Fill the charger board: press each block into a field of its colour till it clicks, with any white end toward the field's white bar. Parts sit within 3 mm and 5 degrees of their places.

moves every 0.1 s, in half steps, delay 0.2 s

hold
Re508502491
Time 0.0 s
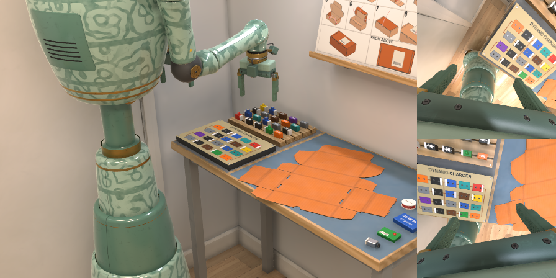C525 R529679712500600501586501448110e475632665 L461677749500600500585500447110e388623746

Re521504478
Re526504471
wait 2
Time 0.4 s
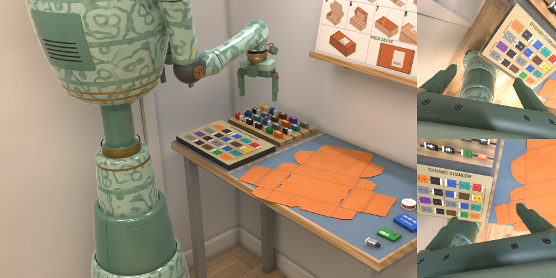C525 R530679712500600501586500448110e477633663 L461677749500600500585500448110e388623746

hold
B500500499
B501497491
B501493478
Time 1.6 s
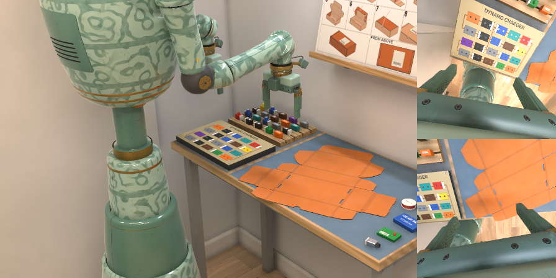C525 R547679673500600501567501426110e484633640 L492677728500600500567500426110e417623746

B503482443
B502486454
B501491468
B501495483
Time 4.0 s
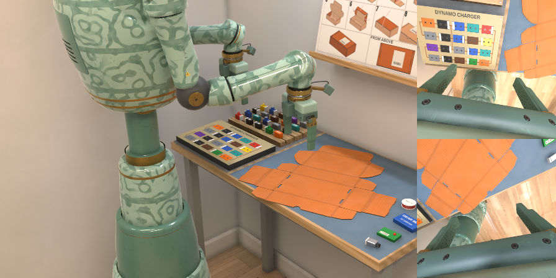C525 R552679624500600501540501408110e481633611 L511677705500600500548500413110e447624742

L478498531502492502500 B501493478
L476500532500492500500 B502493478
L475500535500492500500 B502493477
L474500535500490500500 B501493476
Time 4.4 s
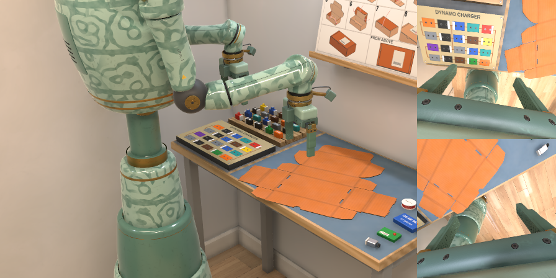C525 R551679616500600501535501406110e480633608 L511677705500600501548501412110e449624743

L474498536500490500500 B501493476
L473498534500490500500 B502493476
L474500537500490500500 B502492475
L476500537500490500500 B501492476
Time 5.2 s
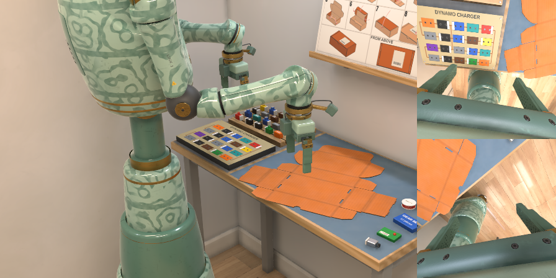C525 R548679595501600501521501402110e476633597 L511677705501600500549500413110e452622749

L476500534501490502500 B501493477
L476500532500490500500 B501493477
L474500531500492500500 B501493478
L477498531500492500500 B502493479
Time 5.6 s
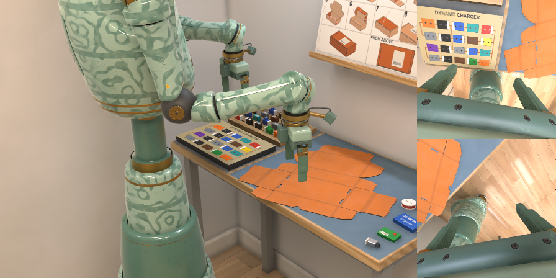C525 R545679584501600501514501401110e473633592 L511677705500600500548500412110e454620752

L480500528500492500500 B501494480
L483500528500492500500 B501494481
L481500527500494500500 B501495483
L480498525500494500500 B501495484
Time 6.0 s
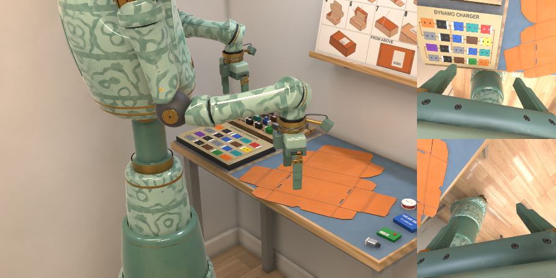C525 R541679575501600501507501400110e470633587 L511677705500600500548500412110e457617754

L483498522500494500500 B501495485
L487500519500494500500 B501496486
L488500517501496502500 B501497487
L490500516501496502500 B501497489
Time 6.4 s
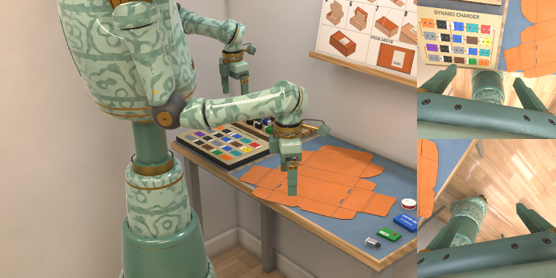C525 R538679569501600501503501400110e468633584 L511677705500600500548500412110e459614756

L489500514500496500500 B501497491
L492500511 B500497493
L494498510 B500498494
L496498504500498500500 B500499496
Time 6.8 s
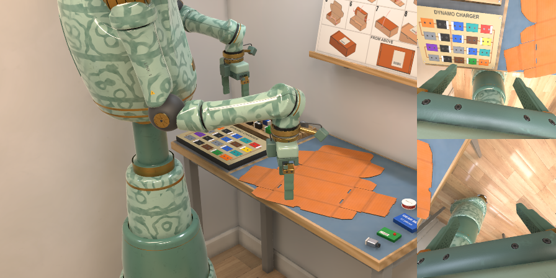C525 R536679564501600501499501400110e466633581 L511677705500600500548500412110e461611757

L497500504
hold
hold
hold
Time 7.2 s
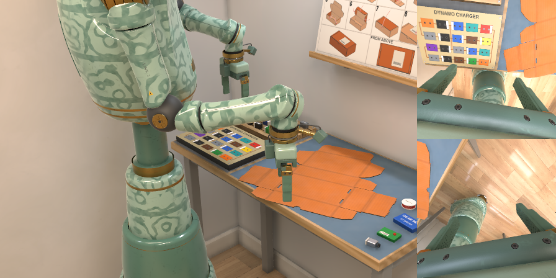C525 R536679563501600501499501400110e465633581 L511677705500600500548500412110e461610757

hold
R500502500 L500498500
R500506500e500506500 Le501504502
R500512500e500514500 Le503508505
R500516500e499520498 Le504512507
R500520500e499524498 Le506514508
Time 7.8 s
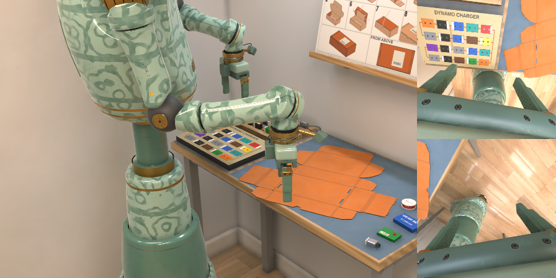C525 R536680563501600501499501400110e466634581 L511677705500600500548500412110e461611757

R500526500e500528500 L500498500e507518510
R498532501e500532500 Le507520510
R500536500e500536500 Le510522511
R499536498e500540500 L498498501e513524512
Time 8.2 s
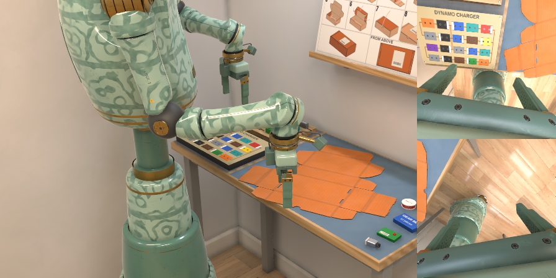C525 R536685563501600501499501400110e466640581 L511677705500600500548500412110e463615759

R499540498e500542500 Le514526513
R500542500e500544500 Le515524512
R500544500e500544500 Le517524511
R500542500e500544500 Le517524511
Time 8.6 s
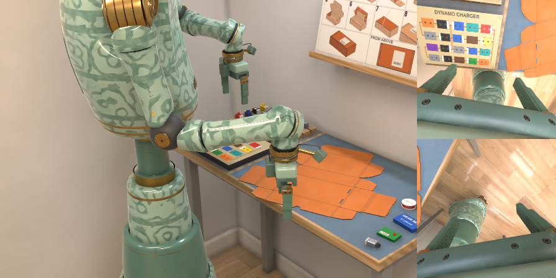C525 R536692563501600501499501400110e466647581 L511676705500600500548500412110e464619761

R498542501e500544500 L499500498e519524511
R498540501e499544498 L499500498e519524511
R500540500e499544498 Le519522511
R500536500e501540497 Le518518509
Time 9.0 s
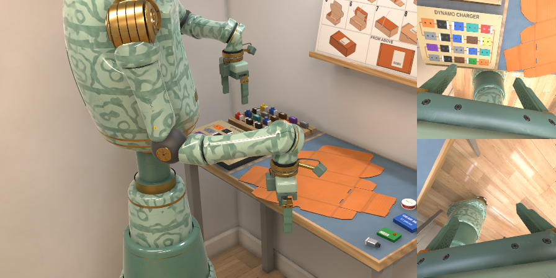C525 R535703563501600501499501400110e465659581 L511676705500600500548500412110e469625764

R500532500e500534500 Le517516507
R500530500e500530500 L497502499e514514506
R500526500e500526500 Le512512505
R499520498e500522500 Le511510503
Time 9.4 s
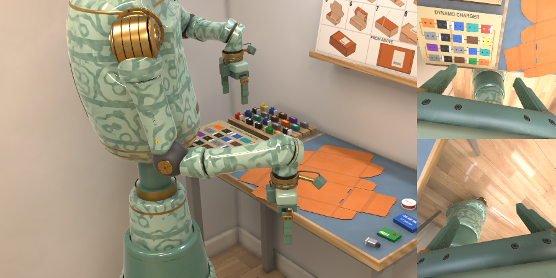C525 R536710563501600501499501400110e466665581 L511676705500600500548500412110e472628766

R499516498e500516500
R500510500e500510500
hold
hold
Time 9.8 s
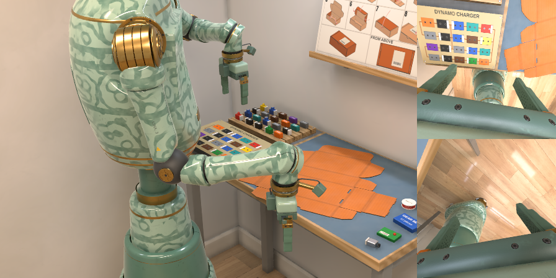C525 R536715563501600501499501400110e466670581 L511676705500600500548500412110e474630767

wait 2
E505499
E523498
E552495
E584491
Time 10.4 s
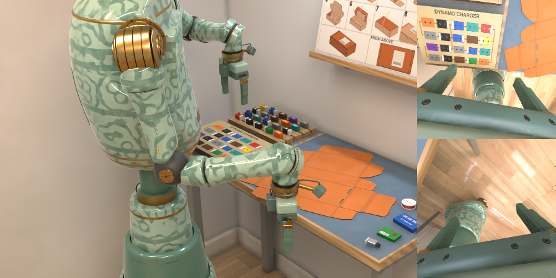C525 R536715563501600501499501400110e466670581 L511677705500600500548500412110e474630767

E615488
E637485
E651484
L500500500 E656483
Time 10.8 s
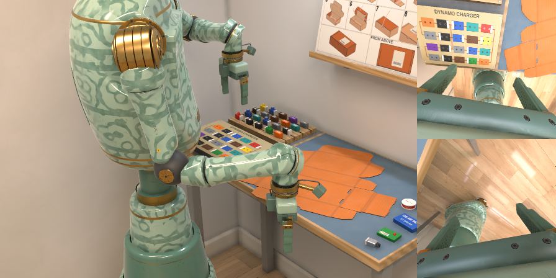C525 R536715563501600501499501400110e466670581 L511677705500600500548500412110e474630767

E649484
E632486
E607489
E575492
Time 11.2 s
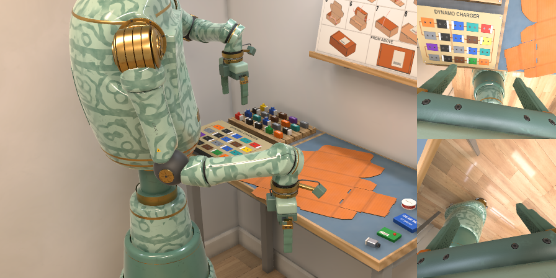C525 R536715563501600501499501400110e466670581 L511677705500600500548500412110e474630767

hold
hold
hold
hold
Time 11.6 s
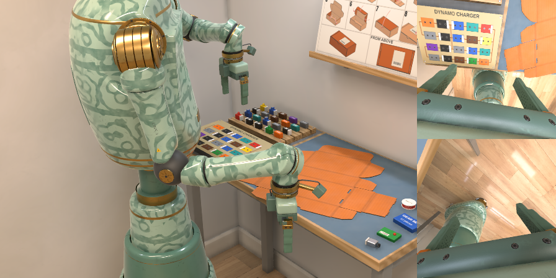C525 R536715563501600501499501400110e466670581 L511677705500600500548500412110e474630767

hold
hold
hold
L508502506500500500495
L517508515500498500482
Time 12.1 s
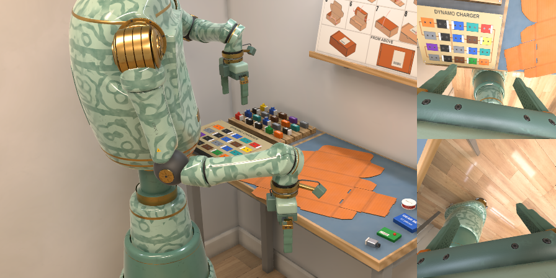C525 R536715563501600501499501400110e466670581 L511677705500600500548500412110e474630767

L533516528502496499500
L546526537503496497463
L559536547502496496500
L566544552502494496462
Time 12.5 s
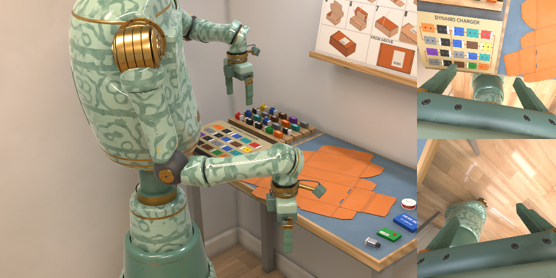C525 R536715563501600501499501400110e466670581 L516679709500600501549500413107e473630768

L566548552502494496500e495528484
L566552552502494496487
L563556552503494495500
L562560550503494495500
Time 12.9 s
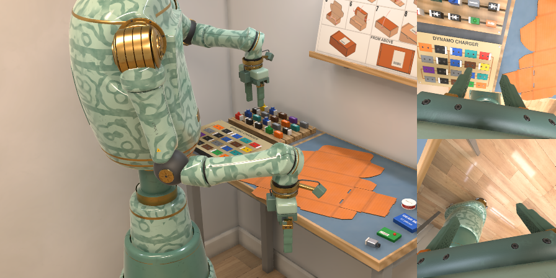C525 R536715563501600501499501400110e466670581 L530689720502600502553500415042e472634766

L559564547503494495500
L557568544502494493500
L545566536502494493500
L533560528
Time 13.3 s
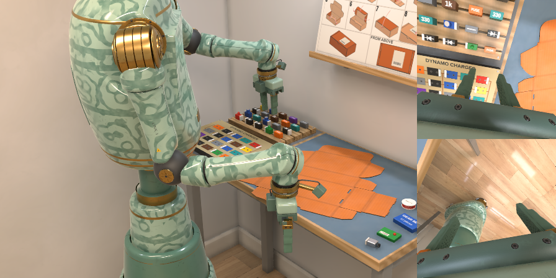C525 R536715563501600501499501400110e466670581 L542703731504600504557501418041e474641760

L520544515502498496500
L509528505
L503514500502498499500
hold
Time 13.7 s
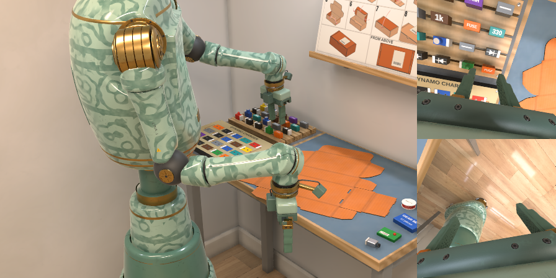C525 R536715563501600501499501400110e466670581 L548715736506600505559500419041e476646754

hold
hold
L499504493
L497510487
L497520490
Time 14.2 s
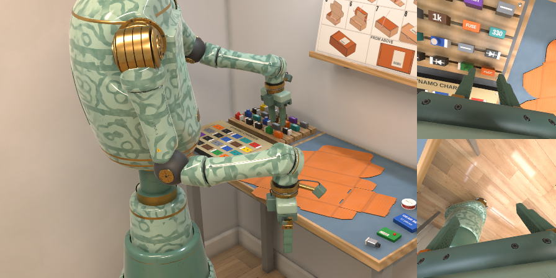C525 R536715563501600501499501400110e466670581 L548716736506600505559501419041e477647754

L497530497
L500536500499500498500
L501536502
L500528500
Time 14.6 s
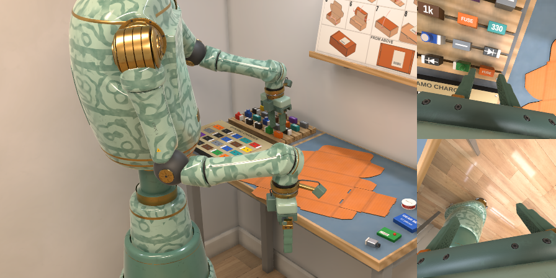C525 R536715563501600501499501400110e466670581 L548721734506600505559501419041e477648752

L500518500502500499500
L500508500
L500502500
hold
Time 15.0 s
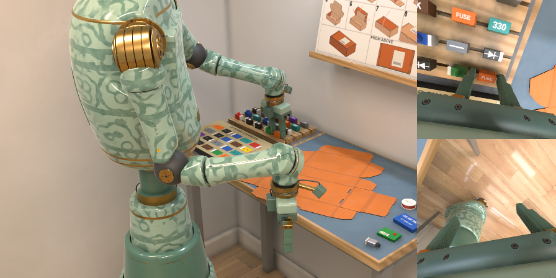C525 R536715563501600501499501400110e466670581 L548727734507600505559500419041e477651749

L500500500500500500460
L500498500500500500460
L500498500500500500469
hold
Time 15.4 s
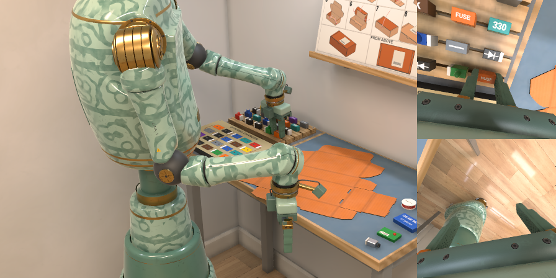C525 R536715563501600501499501400110e466670581 L548727734507600505559500419031e477651749

L500492500
L499480498
L497464500
L494450502
L478454510
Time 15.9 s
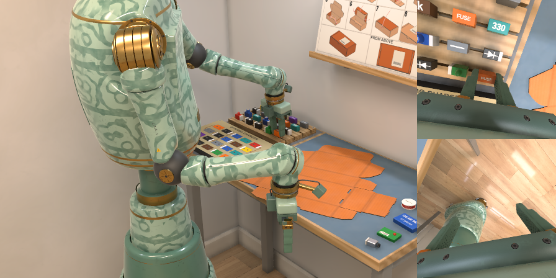C525 R536715563501600501499501400110e466670581 L548725734507600505559500419031e477650750

L454472522
L430490534
L413498545
L402500551e424446552
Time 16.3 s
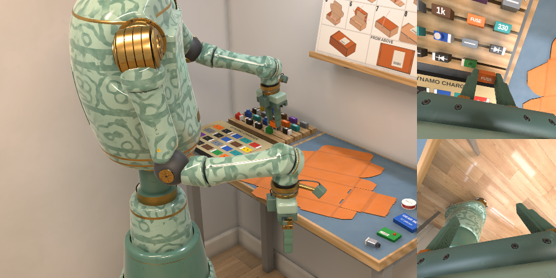C525 R536715563501600501499501400110e466670581 L543716736507600506559500419031e472645757

L401500549
L401500550
L403500548
L404506547
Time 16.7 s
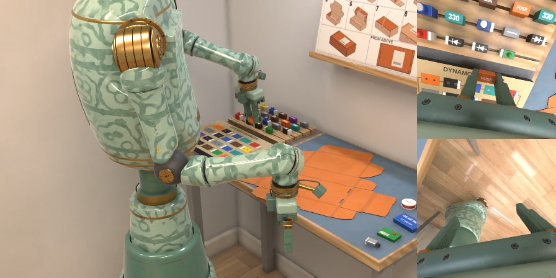C525 R536715563501600501499501400110e466670581 L523716747508600505560500420031e456634768

L407516544498502501500
L422522537e483450514
L443524528
L467520517
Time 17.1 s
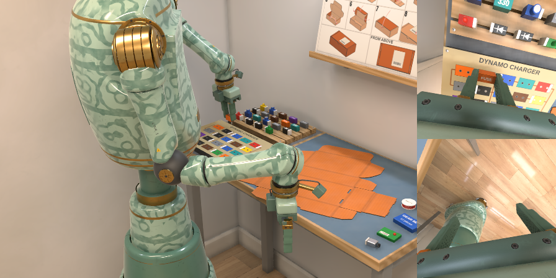C525 R536715563501600501499501400110e466670581 L503717758508600505559500419031e448614776

hold
hold
hold
hold
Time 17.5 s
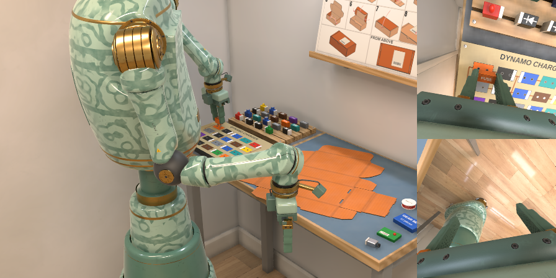C525 R536715563501600501499501400110e466670581 L495721762507600505559500419031e446612776

L495502507
L493504513500498500500
L495504509
L498504504
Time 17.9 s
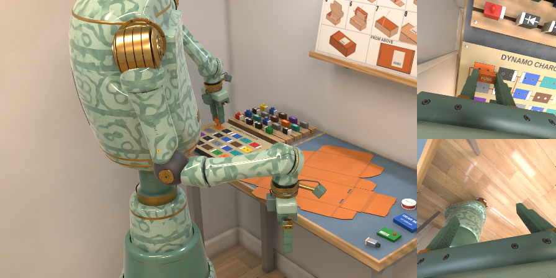C525 R536715563501600501499501400110e466670581 L494721763507600505559500419031e445612776

L498508501
L498514501
L498520501
L500524503
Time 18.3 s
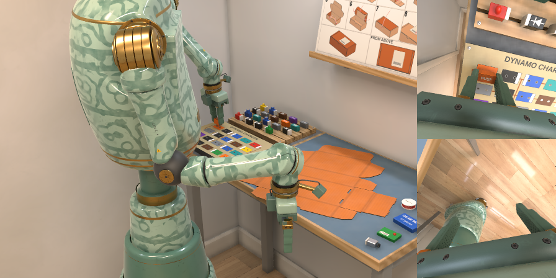C525 R536715563501600501499501400110e466670581 L494723764507600505560500420031e445613776

L500526503
L500522503
L498510504
L497496503
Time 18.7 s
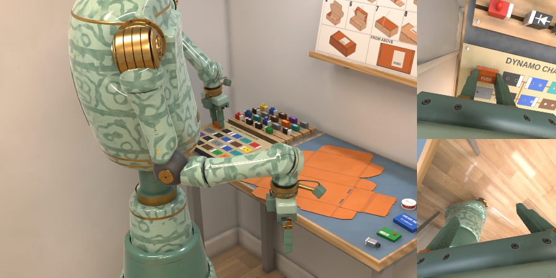C525 R535715563501600501499501400110e466670581 L494726763507600506560500420031e444617775

L498492501
hold
L498492501500500500500
hold
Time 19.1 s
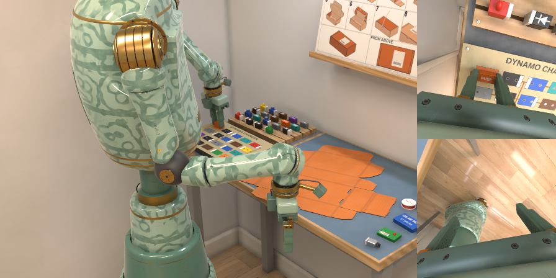C525 R536715563501600501499501400110e466670581 L494726763507600505560500420031e444617775

hold
L498492501500500500510
hold
hold
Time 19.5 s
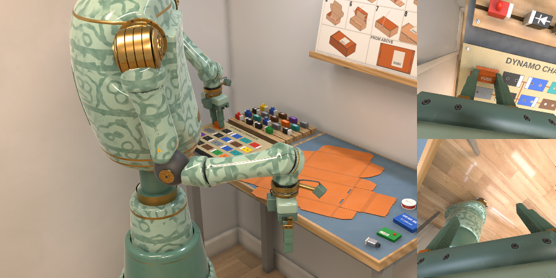C525 R536715563501600501499501400110e466670581 L494726764507600506560500420039e444617775

hold
L501498502
L504484502
L509470505
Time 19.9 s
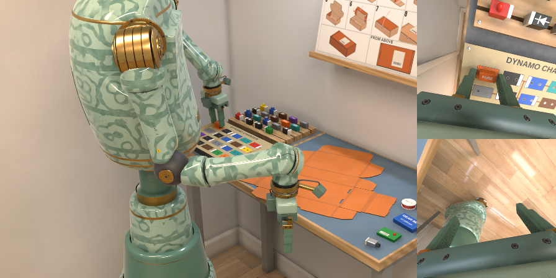C525 R536715563501600501499501400110e466670581 L493725764507600505560500420041e444616775

L528464519
L550468536
L569478557
L581490568
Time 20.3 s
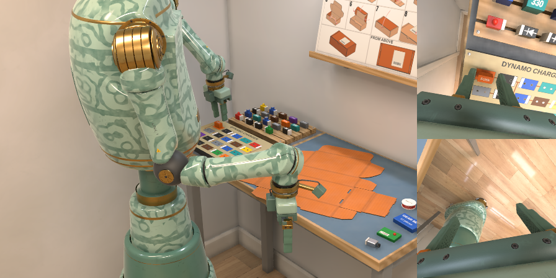C525 R536715563501600501499501400110e466670581 L498719767507600506560500420041e448610777

L585496570
L587498569502500499500
L584502566
L579506562
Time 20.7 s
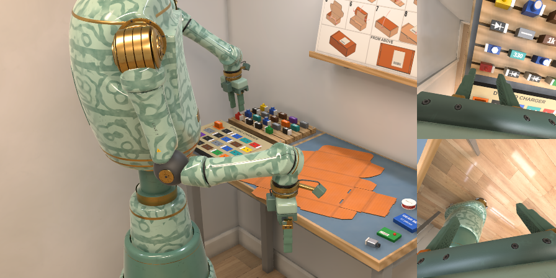C525 R536715563501600501499501400110e466670581 L515717781507600505560500420041e453616776

L559508547
L535508531
L515504516
hold
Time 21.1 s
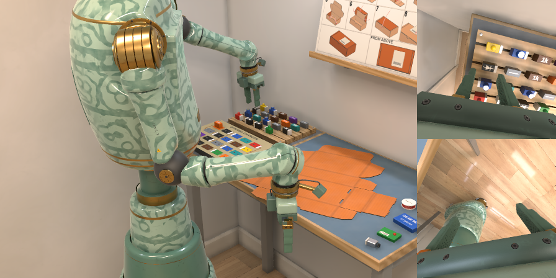C525 R536715563501600501499501400110e466670581 L530719791507600504559499419041e464630770

hold
hold
L501504494
L503508487
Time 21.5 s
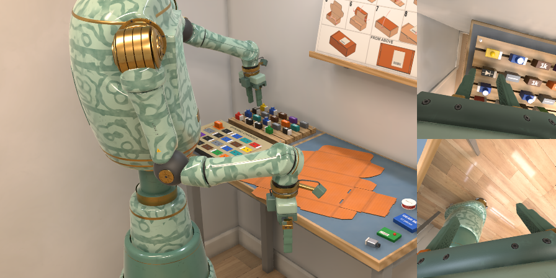C525 R536715563501600501499501400110e466670581 L531719793507600505559500419041e466632768

L501514489
L502520496
L501524502
L498526501
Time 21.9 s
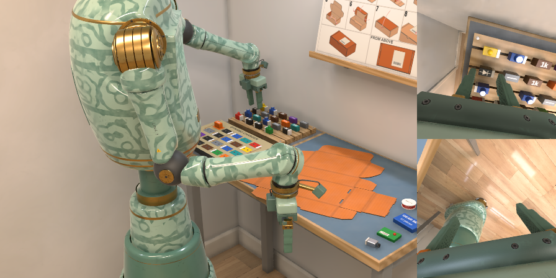C525 R536715563501600501499501400110e466670581 L531722791507600505559500419041e466633767

L498520501
L500514500
L500506500
hold
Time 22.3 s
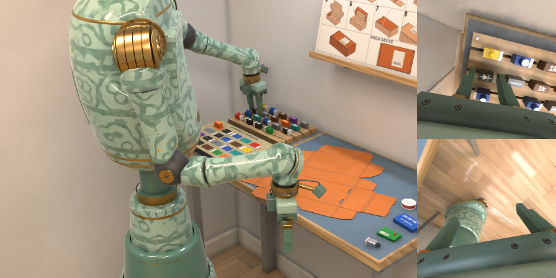C525 R536715563501600501499501400110e466670581 L532727791507600505559500419041e468637765

hold
L500498500500500500460
hold
hold
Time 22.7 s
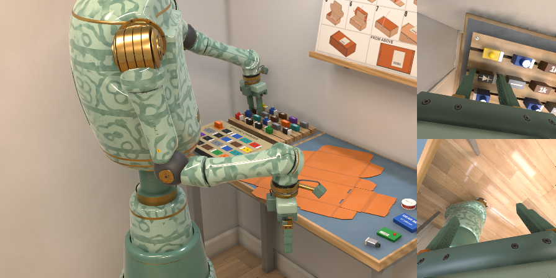C525 R536715563501600501499501400110e466670581 L532727791507600505559500419038e469637764

hold
L499498498
L499488498
L499476498
L497458497
L492446491
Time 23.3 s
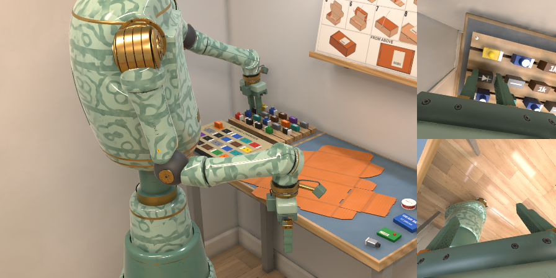C525 R536715563501600501499501400110e466670581 L532726791507600505559500419031e468637765

L483448475
L469460458
L455478441
L448492429498500501500
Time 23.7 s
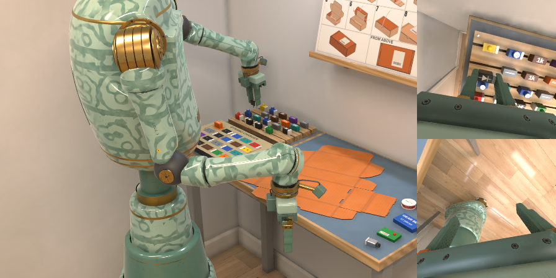C525 R536715563501600501499501400110e466670581 L530717789507600506560500420031e463629770

L444502425
L442502426e480458514
L442502426e485466510
L444504427e488474507
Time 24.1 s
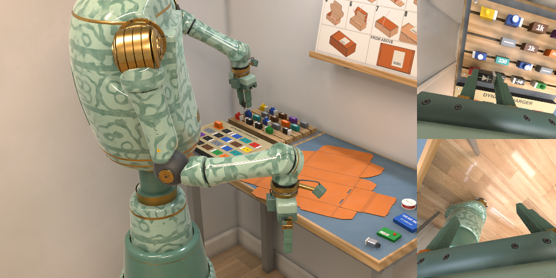C525 R536715563501600501499501400110e466670581 L519714775507600506560501420031e456617776

L445516429498500501500e482500500
L450530435
L462534453
L476530471
